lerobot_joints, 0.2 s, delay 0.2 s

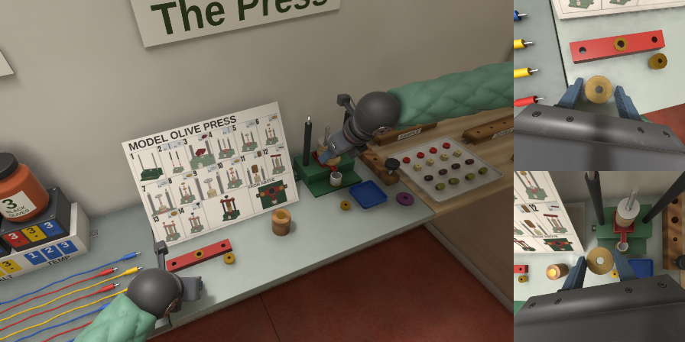R joints 125 40 -114 117 -95 64 67, 757 -91 178, 49 10 -87, 19 -98 0, 49. L joints 113 78 -117 131 74 -58 -146, 649 361 17, 47 -20 -86, -39 -92 0, 58. Torso joints 562. Base. Camera 238 300 725, 69 -24 -69, -38 -92 -6
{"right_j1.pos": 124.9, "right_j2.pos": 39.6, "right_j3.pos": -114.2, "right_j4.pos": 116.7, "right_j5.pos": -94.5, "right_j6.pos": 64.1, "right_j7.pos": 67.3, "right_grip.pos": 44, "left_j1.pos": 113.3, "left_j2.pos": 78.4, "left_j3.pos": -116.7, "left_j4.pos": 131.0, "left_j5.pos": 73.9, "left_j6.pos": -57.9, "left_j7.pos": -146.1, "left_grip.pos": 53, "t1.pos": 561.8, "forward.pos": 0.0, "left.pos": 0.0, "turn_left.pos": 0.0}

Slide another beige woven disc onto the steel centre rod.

{"right_j1.pos": 124.7, "right_j2.pos": 40.9, "right_j3.pos": -115.0, "right_j4.pos": 108.5, "right_j5.pos": -92.8, "right_j6.pos": 65.1, "right_j7.pos": 61.5, "right_grip.pos": 37, "left_j1.pos": 113.3, "left_j2.pos": 78.4, "left_j3.pos": -116.8, "left_j4.pos": 131.0, "left_j5.pos": 73.9, "left_j6.pos": -57.8, "left_j7.pos": -146.0, "left_grip.pos": 53, "t1.pos": 562.8, "forward.pos": 0.0, "left.pos": -0.1, "turn_left.pos": 0.0}
